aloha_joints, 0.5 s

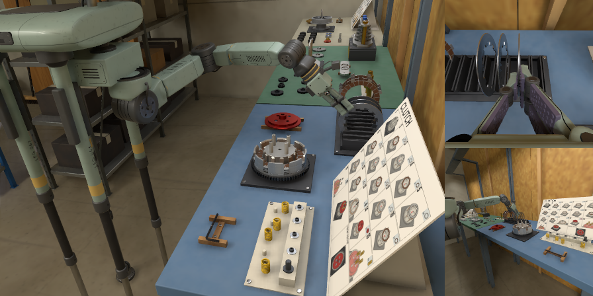R joints -74 99 82 99 102 57 -31, 865 211 128, 71 0 -71, 0 -100 0, 2. Torso joints 619. Base. Camera 834 -919 605, -29 82 -49, 95 29 -8
[-1.299, 1.721, 1.430, 1.726, 1.778, 0.989, -0.546, 0.01, 0.619, 0.000, 0.000, 0.000]

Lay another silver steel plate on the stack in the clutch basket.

[-1.343, 1.773, 1.356, 1.756, 1.701, 1.043, -0.531, 0.00, 0.619, 0.000, 0.000, 0.000]
